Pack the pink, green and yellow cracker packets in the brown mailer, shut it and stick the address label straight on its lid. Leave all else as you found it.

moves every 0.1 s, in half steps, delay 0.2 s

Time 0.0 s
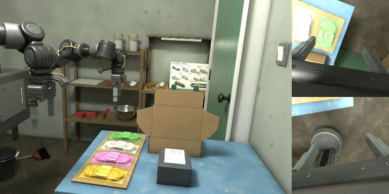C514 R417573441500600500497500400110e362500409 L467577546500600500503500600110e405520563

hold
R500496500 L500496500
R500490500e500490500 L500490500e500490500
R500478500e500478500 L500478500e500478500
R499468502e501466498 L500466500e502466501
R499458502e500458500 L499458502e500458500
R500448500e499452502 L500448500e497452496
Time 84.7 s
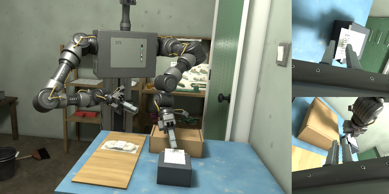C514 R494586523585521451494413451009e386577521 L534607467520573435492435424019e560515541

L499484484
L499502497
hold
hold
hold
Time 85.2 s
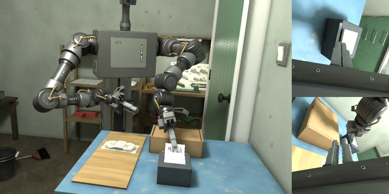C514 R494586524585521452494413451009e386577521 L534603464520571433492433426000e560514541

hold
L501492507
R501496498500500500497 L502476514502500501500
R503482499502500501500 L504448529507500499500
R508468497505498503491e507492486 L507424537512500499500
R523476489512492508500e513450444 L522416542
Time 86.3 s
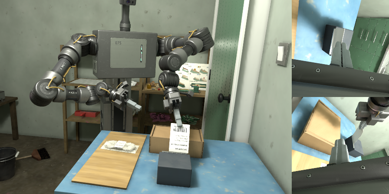C514 R500583520586532461504419441000e390561506 L541584475520574435491436424000e572498547

R539528461527482522500e558346452 L529484569493502501500
R539530461529482523500e567376470 L503492577500502500500
R540526459530482525500 L474504587507500499500
R539526461530484525500 L452512595512500497500
R534520465525484521500 L449514589515500496500
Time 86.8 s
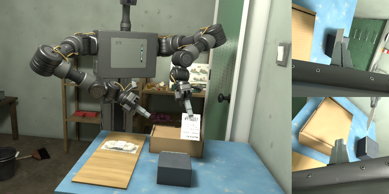C514 R510589510583552482525435428000e402524491 L552578490517568429490429430000e587492557

R528518474521488517500 L455512576512500497500e428476466
R520510481515492511500 L469508552510498498500e443480475
L486504524
hold
hold
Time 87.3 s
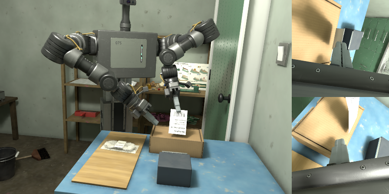C514 R518594503575567503542456421000e415513490 L542580509518574435489436424000e575488551

hold
hold
hold
L497500501
L497502501
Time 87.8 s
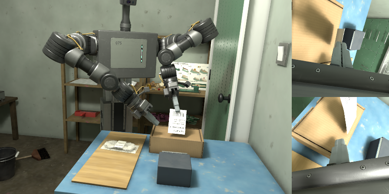C514 R519594502574567503543456421000e415513490 L541581510519575436489437423000e574487550

L497500501
hold
hold
hold
L500508500
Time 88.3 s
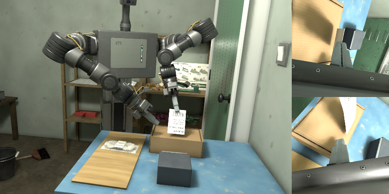C514 R519594502574567503543456421000e415513490 L541581510519575436489437423000e573487550

L502518501
L502528505501500498500
L504530511502500496500
L504532520504500497500
R504500500 L504530524505500498500
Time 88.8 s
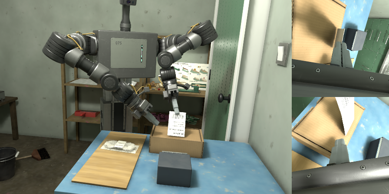C514 R519594502574567503543456421000e415513490 L541584510519575436489437423000e573490549

R523506498 L503530526507500499500
R546512497 L504534524509500500500
R567518494e562516505 L504538520509500500500
R579522493e575518509 L504538515510500498500
R581522492e578520513 L502532510512500499500
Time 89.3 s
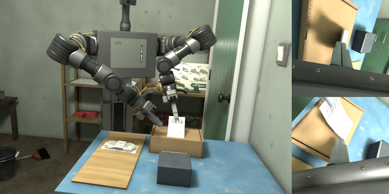C514 R524595502574567504543456421000e419514490 L542592516520578441488442420000e572496548

R579522493e576522517 L501526507512500499500
R558522494e553526514 L500516504507500499500
R535524497e537526511
R512526499
R503520499
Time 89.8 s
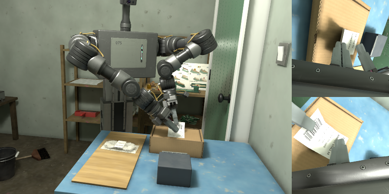C514 R542601500574567504543457421000e437519493 L543599518521582447488448415000e573501547

R500512500
hold
hold
L500500500500500500512
R500506500 L501498503
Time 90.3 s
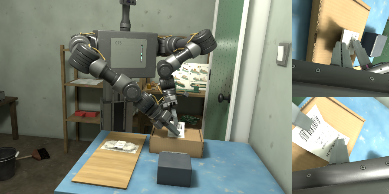C514 R543604500574567503543456421000e439523494 L542599518521582447488448415000e573501547

L501496512
L503492521502500501513
L505490527504500502500
R500502500500500500510 L508490526507500503506
R494490499502500501506 L506496512517498510500
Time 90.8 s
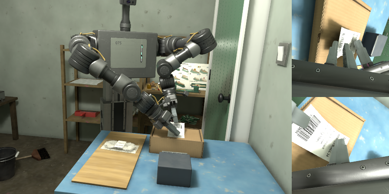C514 R543604500574567503543456421000e438523494 L543598521521582447488448415013e573500547

R480474499502500501530 L501502494529498518506e566486538
R447460504 L500504482534500521500
R415452506500500500540 L496504480536502522503
R391452510500500500540e399448480 L494506480538504518500
R386454512500500500540 L492512480538506514500
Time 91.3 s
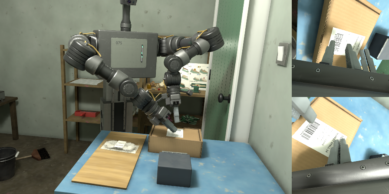C514 R537599500574567504543457421010e434519493 L544598521511593464493465407028e583497553

R386454512500500500540 L496518480538510509500
R390456512500500500540 L497524483537512506500
R401460513500498500540 L499528484532512502500
R417466511500498500535e404484512 L497528488524508500500
R448480506e440496509 L498526495515504501500
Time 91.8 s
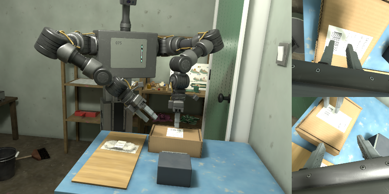C514 R509587503574567503542456421082e407509490 L542602516500600495489495401028e584500553

R479492503e473506505 L500524500506502501500
L502516501
L502508501496500500500
L503506499484500501500
L503506499474500503500
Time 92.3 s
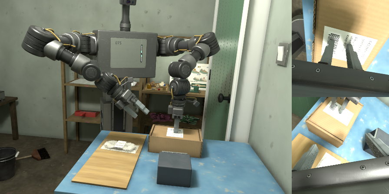C514 R500584504574567503543456421110e394507492 L542606515500600504485504401028e578504549

L502504501479500503500
hold
L502506501497500501500
L502506501
hold
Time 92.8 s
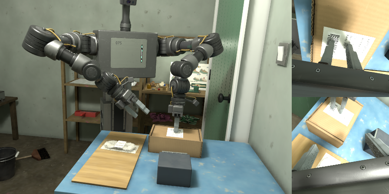C514 R501584504574567503543456421110e394507492 L542607515498600491485491402028e584504553

L502498501
L503484504
L501460507501498498517
L494432513499498497500e497442507
L489412519496500494538
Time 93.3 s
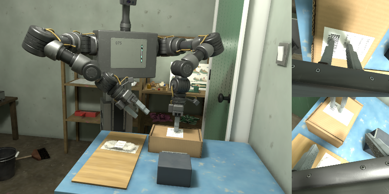C514 R501584504574567504543456421110e394507492 L542605515498600491485491402028e584504553

L484402524495500493500
L485400526495500491536
L485400526495498491500
L486408524495498491526
L488422521496500494500e482434518
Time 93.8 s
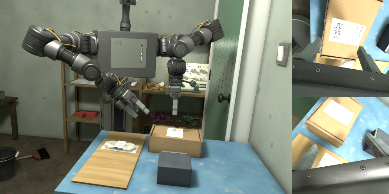C514 R500584504574567504543456421110e394507492 L539583520504599487485488402091e583487556

L490446515497500496500
L497474507499500497500
hold
hold
hold
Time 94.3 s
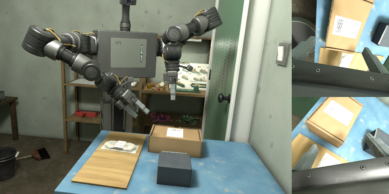C514 R500584504574567503543456421110e394507492 L537569524508598485485486402110e580474560

hold
hold
hold
hold
hold
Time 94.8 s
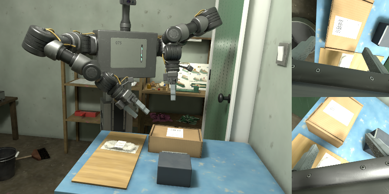C514 R500584504574567504543456421110e394507492 L537569524508599485485486402110e580474560

hold
hold
hold
hold
hold
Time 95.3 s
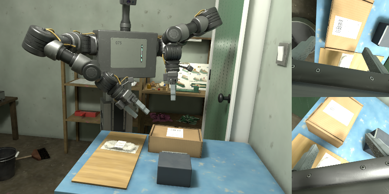C514 R500584504574567504543456421110e394507492 L537569524508599485485486402110e580474560

hold
hold
hold
hold
hold
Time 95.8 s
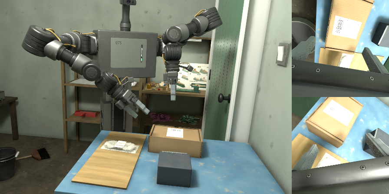C514 R500584504574567504543456421110e394507492 L537569524508599485485486402110e580474560

done
